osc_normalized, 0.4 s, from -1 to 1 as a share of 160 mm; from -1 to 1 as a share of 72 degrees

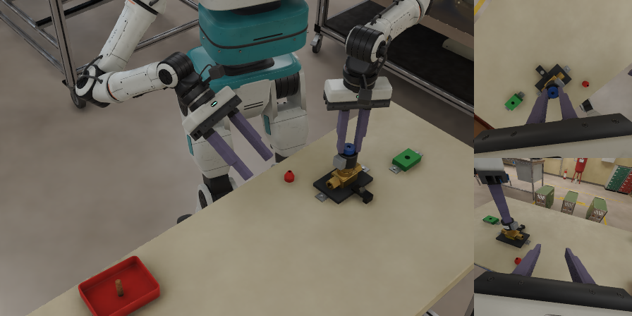R 524 -202 127, 69 42 -59, 52 -85 0, 63. L 536 16 116, 0 0 -100, -29 -96 0, 26. Base. Camera 1388 -600 1004, -69 28 -67, 38 93 0

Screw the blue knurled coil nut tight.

[0.000, 0.000, 0.000, 0.000, 0.000, 0.000, 0.01, -0.003, -0.001, 0.000, 0.003, 0.004, -0.179, 0.36, 0.000, 0.000, 0.000]
